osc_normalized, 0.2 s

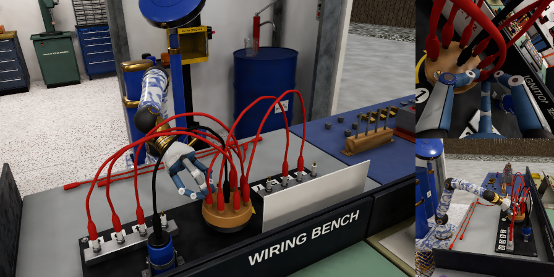R 678 -45 132, 79 30 -53, 42 -90 13, 9, tips 0 -18 145, 6 8 142, -7 7 144. Base. Camera 1258 -284 592, -82 36 -45, 42 91 -4

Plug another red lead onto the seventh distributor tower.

[-0.001, -0.001, -0.013, 0.000, 0.000, 0.000, 0.71, -0.006, -0.017, 0.024, -0.037, 0.044, -0.014, 0.105, 0.019, -0.089, 0.000, 0.000, 0.000]
